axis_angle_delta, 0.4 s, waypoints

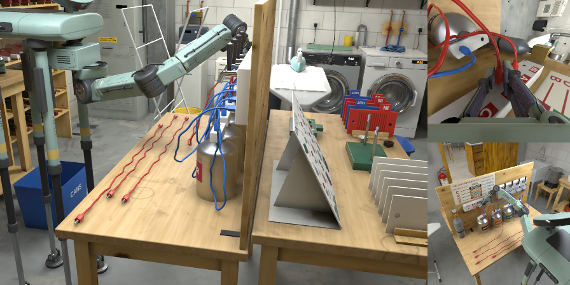R 843 155 1142, 14 70 -70, -3 71 71, 15. Base. Camera 1012 -1553 1458, -16 92 -36, 98 18 3

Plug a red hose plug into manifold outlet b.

position: 1.3 -0.3 -0.2; rotation: -0.05 -0.18 -0.98 1.3; gripper: 0.0
base: 0.0 0.0 0.0
